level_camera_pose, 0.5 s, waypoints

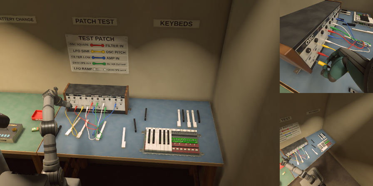R -522 1154 1448, -23 79 57, 94 34 -10, 0, tips 14 31 91, 15 47 93, 5 38 53. Base. Camera 1244, 0 58 81, 100 0 0
R370788612477579557594534490000t500500500i500500500m500500500 B500500500

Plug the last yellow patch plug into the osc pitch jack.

R370789613477578558593534491000t503514491i504484488m500500498
